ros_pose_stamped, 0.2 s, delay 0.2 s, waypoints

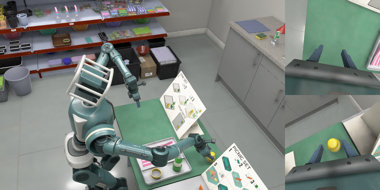R 697 -329 72, 63 -14 -77, -23 -97 -1, 62. L 364 161 153, 21 -1 -98, 1 -100 1, 60. Base. Camera -42 -1071 1390, 25 70 -67, 95 -31 3
right_pose: {position: {x: 0.6974, y: -0.3293, z: 0.0717}, orientation: {x: 0.933, y: -0.111, z: 0.340, w: 0.033}}
right_gripper: {position: 0.0625}
left_pose: {position: {x: 0.3641, y: 0.1612, z: 0.1525}, orientation: {x: 0.994, y: 0.005, z: 0.106, w: 0.006}}
left_gripper: {position: 0.0602}
base: {forward: 0.0000, left: 0.0000, turn_left: 0.000}

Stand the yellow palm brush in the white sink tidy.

right_pose: {position: {x: 0.7089, y: -0.3331, z: 0.0577}, orientation: {x: 0.934, y: -0.108, z: 0.338, w: 0.034}}
right_gripper: {position: 0.0295}
left_pose: {position: {x: 0.3641, y: 0.1615, z: 0.1527}, orientation: {x: 0.995, y: 0.005, z: 0.100, w: 0.008}}
base: {forward: 0.0003, left: -0.0002, turn_left: 0.001}
